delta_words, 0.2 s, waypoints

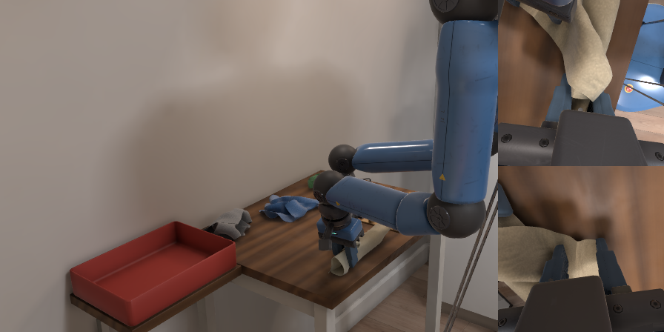R 208 689 1353, -1 100 0, -64 0 77, 36. L 201 682 1247, 21 94 27, 78 0 -62, 23. Base. Camera 702, -2 33 94, 100 5 0

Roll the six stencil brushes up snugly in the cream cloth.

R right 5 down 3 near 4 tipaway 0 close 10 L right 0 tipaway 0 close 2 B499500500
